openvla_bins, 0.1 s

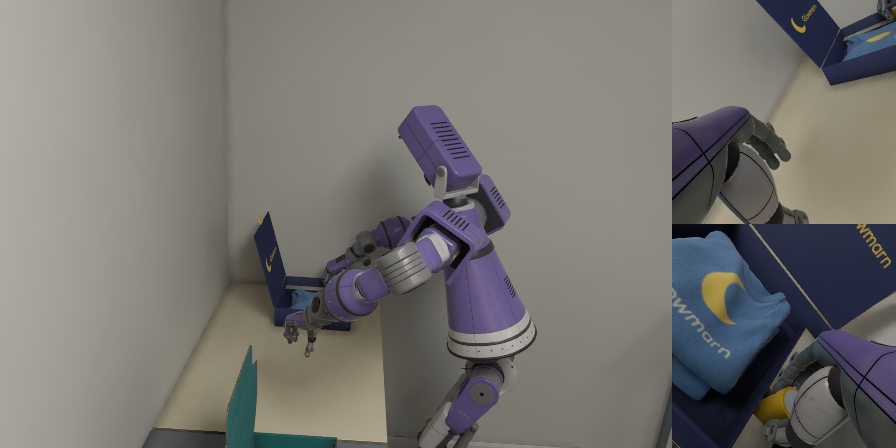R -4 240 2254, -7 85 52, -99 -3 -10, 25, tips 15 26 124, 24 67 125, 7 67 125, -10 43 56. L -99 334 1610, -14 90 42, 62 41 -67, 54, tips 15 -12 124, 23 -81 125, 6 -81 125, -10 -41 66. Base. Camera 1008, 4 -95 -32

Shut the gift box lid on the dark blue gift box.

128 128 128 128 128 128 70 127 125 128 128 130 128 128 130 128 128 128 128 128 128 128 128 128 128 143 128 128 128 128 128 128 128 128 128 128 128 128 128 128 128
